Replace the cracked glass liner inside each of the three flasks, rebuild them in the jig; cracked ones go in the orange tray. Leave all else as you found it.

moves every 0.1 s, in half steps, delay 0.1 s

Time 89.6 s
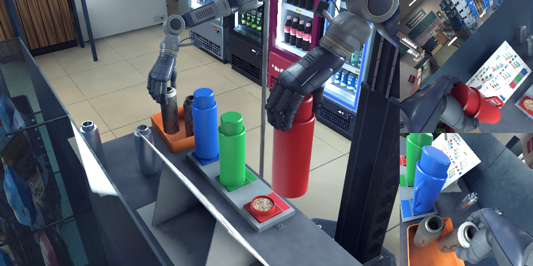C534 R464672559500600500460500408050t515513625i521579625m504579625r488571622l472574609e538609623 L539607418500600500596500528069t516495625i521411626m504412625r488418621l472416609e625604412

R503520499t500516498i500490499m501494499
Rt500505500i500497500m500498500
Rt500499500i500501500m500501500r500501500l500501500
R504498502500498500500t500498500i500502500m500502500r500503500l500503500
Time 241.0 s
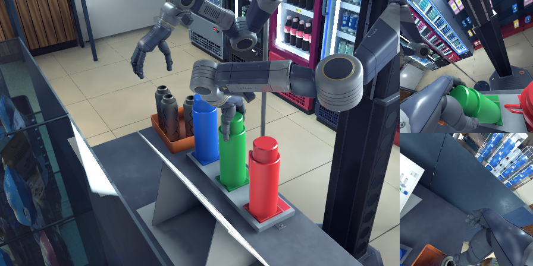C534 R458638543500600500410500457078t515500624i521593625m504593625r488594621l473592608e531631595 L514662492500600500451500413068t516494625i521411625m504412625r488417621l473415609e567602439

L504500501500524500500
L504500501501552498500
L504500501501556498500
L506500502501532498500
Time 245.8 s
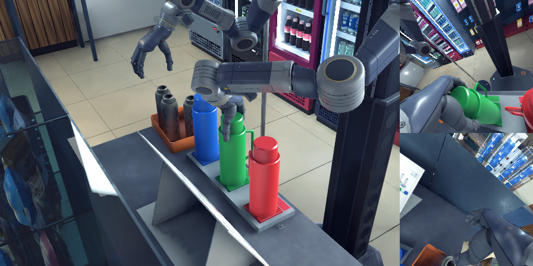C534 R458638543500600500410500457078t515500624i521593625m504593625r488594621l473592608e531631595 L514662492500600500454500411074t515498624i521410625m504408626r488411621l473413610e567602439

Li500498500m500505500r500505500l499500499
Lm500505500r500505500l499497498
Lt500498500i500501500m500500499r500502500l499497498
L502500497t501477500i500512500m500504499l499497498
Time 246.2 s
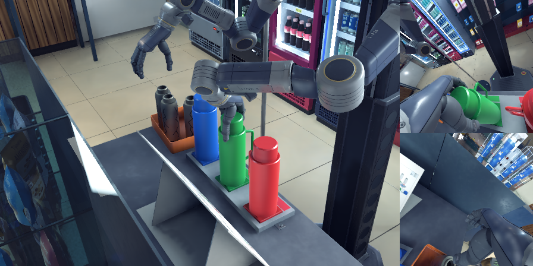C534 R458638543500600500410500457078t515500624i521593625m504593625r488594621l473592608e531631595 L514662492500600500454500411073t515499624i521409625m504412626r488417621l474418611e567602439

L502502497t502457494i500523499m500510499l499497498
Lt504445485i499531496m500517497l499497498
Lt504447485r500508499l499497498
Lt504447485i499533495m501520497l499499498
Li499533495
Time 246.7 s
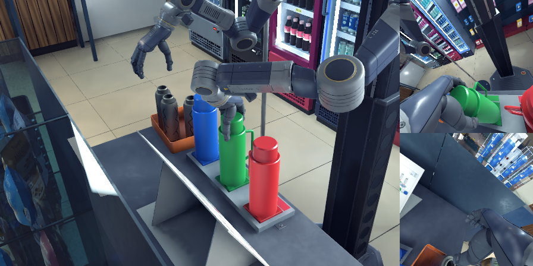C534 R458638543500600500410500457078t515500624i521593625m504593625r488594621l473592608e531631595 L514662492500600500453500412067t516493625i521411625m503411625r487416621l474418611e567602439

Lr501508500l499499498
L503502500500504500500t502447484
L503502500500524500500
L503502500500554500500
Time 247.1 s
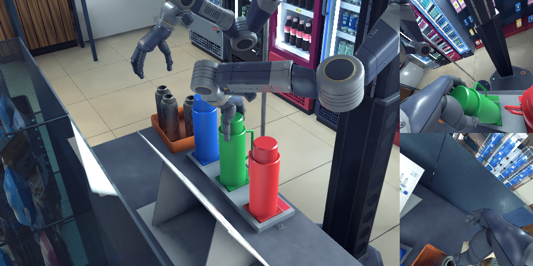C534 R458638544500600500410500457078t515500624i521593625m504593625r488594621l473592608e531631595 L514662492500600500452500412067t517493625i522411625m504412625r487419622l472417609e567602439

L504502501500556500500e461474551
L504502501500532500500
hold
hold
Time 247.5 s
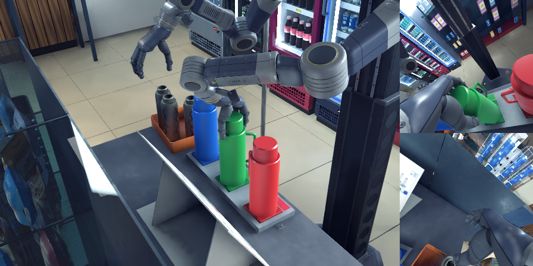C534 R458638544500600500410500457078t515500624i521593625m504593625r488594621l473592608e531631595 L514662492500600500427500431067t517493625i522411625m504412625r487419622l472416609e561598447

L506502499500506500500
L504502501500514500500
L504502501500538500500
L504502501500560500500
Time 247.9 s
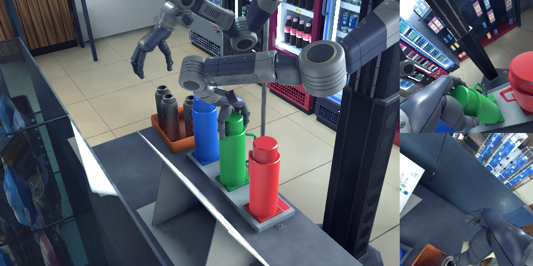C534 R458638543500600500410500457078t515500624i521593625m504593625r488594621l473592608e531631595 L514662492500600500424500436067t517493625i522411625m504412625r487419622l472416609e560598449

L504502501500546500500t500447484
L506502502500520500500
hold
L506502499500502500500
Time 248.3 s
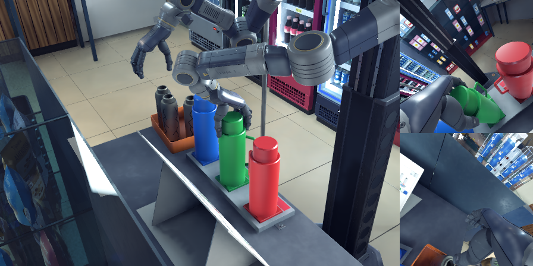C534 R458638544500600500410500457078t515500624i521593625m504593625r488594621l473592608e531631595 L514662492500600500408500461067t517494625i522412625m504412625r487419622l472416609e556595456

hold
hold
L506502502500504500500
L506502502500514500500
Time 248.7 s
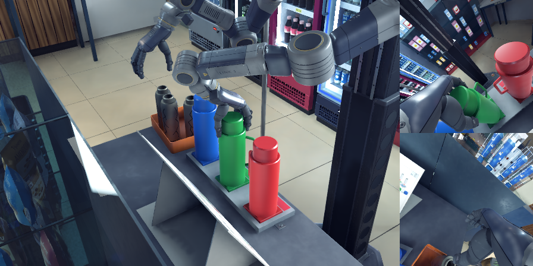C534 R458638543500600500410500457078t515500624i521593625m504593625r488594621l473592608e531631595 L514662491500600500408500461067t516494625i522412625m504412625r487419622l472416609e556595457

L506502502500540500500
L504502501500560500500
L506502502500546500500
L506502502500520500500t500447484i498532495r502505499
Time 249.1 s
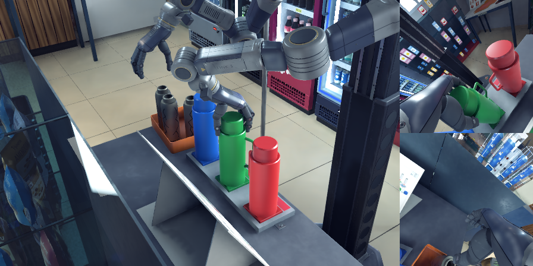C534 R458638543500600500410500457078t515500624i521593625m504593625r488594621l473592608e531631595 L514662491500600500401500486067t517494625i522412625m503412625r487419622l472416609e554594462

L506502499500508500500t498447484r502503499
hold
Lt497447484r502505499
Lr502507499
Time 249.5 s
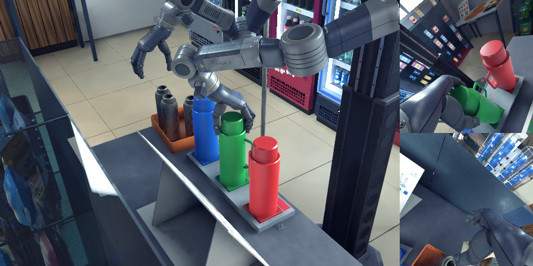C534 R458638543500600500410500457078t515500624i521593625m504593625r488594621l473592608e531631595 L514662491500600500400500495067t518494625i520412625m503412625r487419621l472416609e553593464

hold
L506502502500506500500t496447484m502518497r502506499
L507502500500512500500e495492511
L507502500500526500500t495447484r502505500
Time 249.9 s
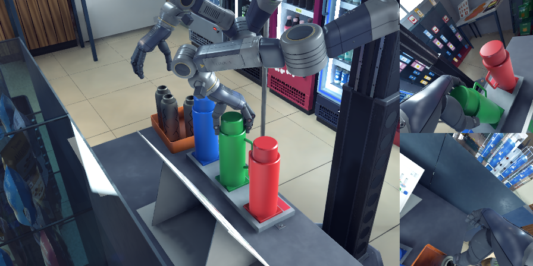C534 R458638544500600500410500457078t515500624i521593625m504593625r488594621l473592608e531631595 L514662492500600500400500496067t518494625i520412625m503412625r487419621l472416609e553593464

L506502502501536498500
L506502502501528498500
L507502500500514500500
hold
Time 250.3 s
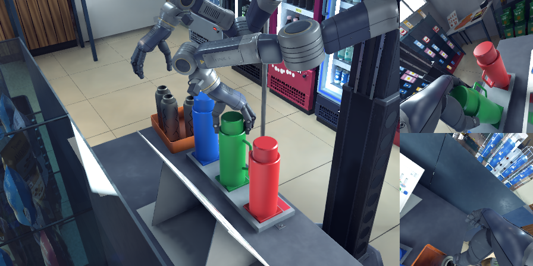C534 R458638544500600500410500457078t515500624i521593625m504593625r488594621l473592608e531631595 L514662492500600500401500513067t518494625i520412625m503412625r487419622l472416609e552592467

L506502499t494447484
hold
hold
Lt495471496i500517499m501510499r501503500
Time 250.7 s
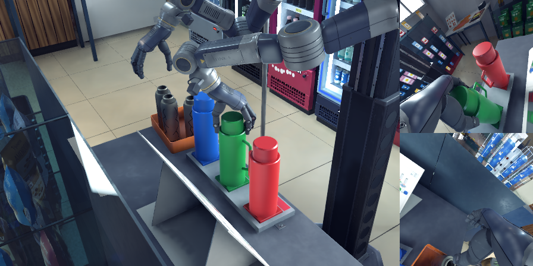C534 R458638543500600500410500457078t515500624i521593625m504593625r488594621l473592608e531631595 L514662492500600500401500514067t517494625i520412625m503412625r487419622l472416609e552592466

Lt501500500i500500501m500501500r500501500
Lt501501500i500498500m500499500r500499500l500498500
Lt500502500i500497500m500497500r500497500l500497500
Lt499502500i500496500m500496500r500495500l501498500
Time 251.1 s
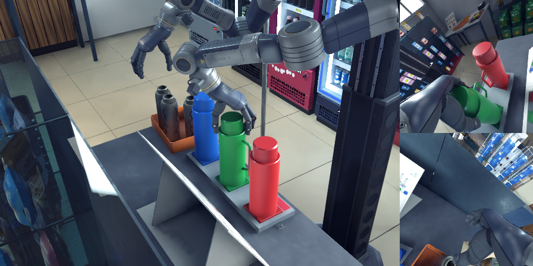C534 R458638543500600500410500457078t515500624i521593625m504593625r488594621l473592608e531631595 L514662492500600500401500515072t519497624i521410626m503411625r487418622l472415609e552592467

Lt498507499i500493500m500492500r500489500l501494499
Lt497512499i500490500m501489500r500486500l500490497
Lt497508499i500494500m501493500
Lt498501500i500500499m501499500l500495499
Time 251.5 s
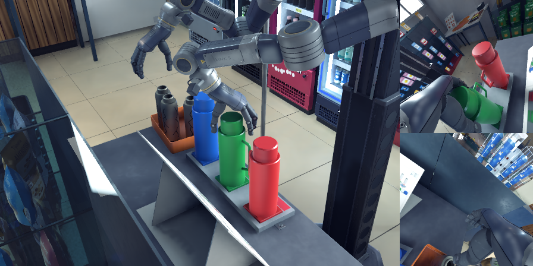C534 R458638543500600500410500457078t515500624i521593625m504593625r488594621l473592608e531631595 L514662492500600500401500516092t516507624i521400626m503401626r487405622l473407607e552592467

L503498500500498500500t499496501i500504500
L503494500500484500500
L504490501500466500500r501500500l500498499
L504492498500436500500t500499500
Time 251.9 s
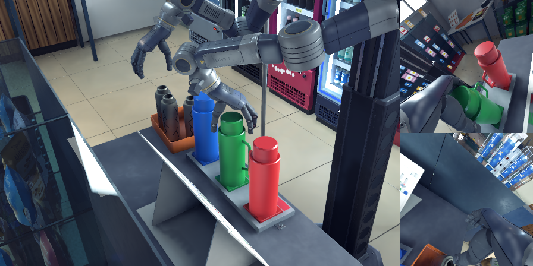C534 R458638544500600500410500457078t515500624i521593625m504593625r488594621l473592608e531631595 L514661492500600500400500507088t515505625i521403625m504402626r487402622l473404606e552592466

L504496498502410501500e518516437
L505498496500398500500
L504500498500400500500t500497500i500503500m500503500r500503500l500499500
L504502501502424501500t500495500i500504500m500504500r500504500e541528433
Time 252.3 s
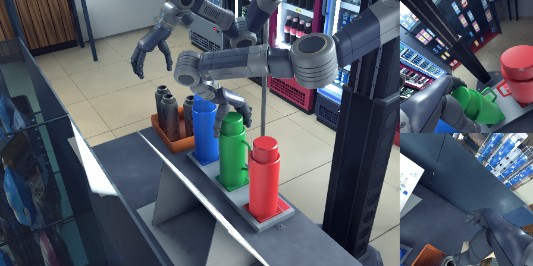C534 R458638543500600500410500457078t515500624i521593625m504593625r488594621l473592608e531631595 L514661492500600500418500443087t515504624i521403626m504402626r488402622l473402605e557596453

L504506501502454501500i500504500m500504500
L504504501500478500500t500496500i500504500m500505500r500504500l500502501
Lt500496500i500504500m500504500r500504500l500503501
Lt500496500i500504500m500505500r500504500l500503501
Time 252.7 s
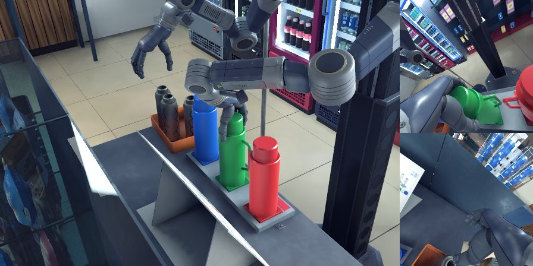C534 R458638543500600500410500457078t515500624i521593625m504593625r488594621l473592608e531631595 L514662492500600500439500421076t515499625i521409626m504408626r488407622l472402606e564600443

L503500500t500501500i500504500m500505500r500504500l500502501
Li500499500m500501500r500504500l500505502
Lt500479499i500509500m500504499r500504500l500509503
Lt502457494i500519499m500509499
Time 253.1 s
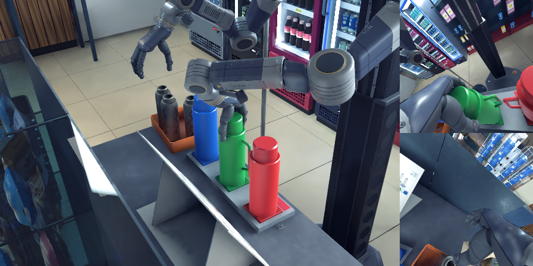C534 R458638543500600500410500457078t515500624i521593625m504593625r488594621l473592608e531631595 L514662492500600500439500421074t515499624i521410626m504410626r488412622l472407608e564600443

Lt504444485i500530496m500516497l500504501
Lt504448486m500517497
Lt505448485i498533495m501520497r500503500l500503500
hold
L504500501500504500500
